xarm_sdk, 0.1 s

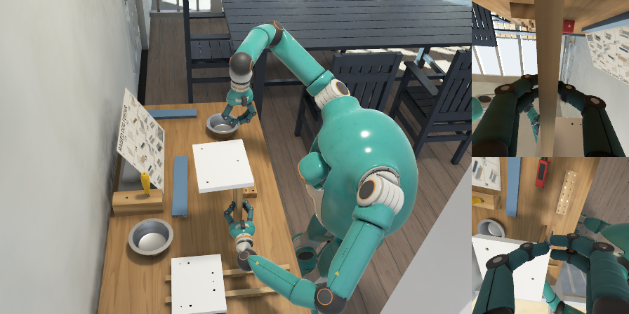R 398 -141 407, 0 0 -100, -96 -26 0, 0, tips 0 -10 129, 12 8 130, -12 7 129. L 409 10 143, 2 -100 1, 100 2 -1, 11, tips 0 13 145, 12 -15 146, -12 -14 146. Base. Camera 568 958 1283, -11 -72 -68, -99 12 4
right.set_servo_cartesian([397.6, -141.2, 407.2, 179.8, 0.0, -74.8])
right.set_gripper_position(3)
right.move_thumb(0.0, -10.1, 129.2)
right.move_index(11.5, 7.9, 130.2)
right.move_middle(-11.5, 7.0, 129.3)
left.set_servo_cartesian([408.7, 10.0, 143.2, -34.1, 89.1, -123.0])
left.set_gripper_position(74)
left.move_thumb(0.0, 13.4, 144.5)
left.move_index(11.5, -15.0, 146.3)
left.move_middle(-11.5, -14.4, 145.9)
base.move(0.0, 0.0, 0.0)

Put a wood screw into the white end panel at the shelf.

right.set_servo_cartesian([404.0, -102.5, 429.3, 179.9, 0.0, -75.0])
right.set_gripper_position(2)
right.move_thumb(0.0, -8.9, 128.1)
right.move_index(11.5, 5.5, 128.9)
right.move_middle(-11.5, 6.9, 129.2)
left.set_servo_cartesian([408.6, 9.3, 143.1, -26.8, 89.2, -115.9])
left.set_gripper_position(0)
left.move_thumb(0.0, -18.8, 125.4)
left.move_index(11.5, 17.9, 127.4)
left.move_middle(-11.5, 15.4, 129.0)
